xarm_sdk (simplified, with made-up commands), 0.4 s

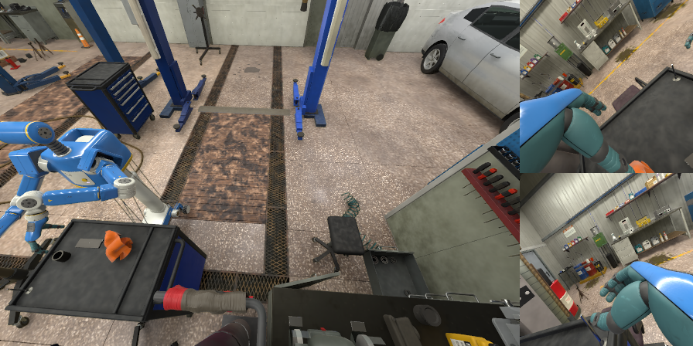R 726 -143 1202, 24 93 -29, 97 -23 6, 31, tips 15 24 124, 21 70 125, 4 70 125. L 546 256 1407, 0 0 -100, -100 0 0, 96, tips 15 12 123, 21 -106 124, 4 -106 125. Base. Camera 740 1269 2273, -60 -3 -80, -6 100 1
right.set_servo_cartesian([725.9, -142.6, 1202.5, 168.8, -72.7, 87.2])
right.set_gripper_position(278)
right.move_thumb(15.1, 23.6, 124.4)
right.move_index(21.1, 70.0, 125.5)
right.move_middle(4.2, 70.0, 125.4)
left.set_servo_cartesian([545.5, 255.7, 1407.2, 179.9, 0.0, -90.0])
left.set_gripper_position(850)
left.move_thumb(15.1, 11.9, 123.1)
left.move_index(21.2, -105.6, 124.3)
left.move_middle(4.1, -106.1, 125.3)
base.move(0.0, 0.0, 0.0)

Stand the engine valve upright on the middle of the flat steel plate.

right.set_servo_cartesian([744.2, -103.2, 1162.0, 167.1, -77.7, 88.1])
right.set_gripper_position(282)
right.move_thumb(15.1, 23.4, 124.4)
right.move_index(21.1, 70.1, 125.5)
right.move_middle(4.2, 70.2, 125.4)
left.set_servo_cartesian([545.6, 256.6, 1407.0, 179.9, 0.0, -90.0])
